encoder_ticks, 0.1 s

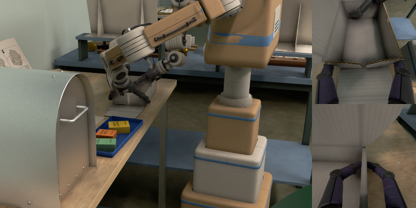R joints 81 1 -141 94 -21 -68 -111, 482 -94 29, 83 12 -54, 15 -99 0, 4, tips 0 -11 143, 0 10 145. L joints 60 37 -90 85 -35 8 137, 410 100 27, 10 -70 -71, -99 -14 0, 126, tips 0 77 145, 0 -79 144. Torso joints 537. Base. Camera -249 1589 580, 32 -89 -33, -94 -35 2
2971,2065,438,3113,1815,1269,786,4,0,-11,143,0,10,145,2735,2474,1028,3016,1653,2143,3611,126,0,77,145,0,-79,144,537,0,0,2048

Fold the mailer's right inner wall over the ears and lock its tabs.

2961,2051,419,3087,1833,1283,787,0,0,-9,142,0,-1,141,2737,2469,1026,3012,1652,2145,3606,125,0,72,147,0,-73,147,537,0,0,2048
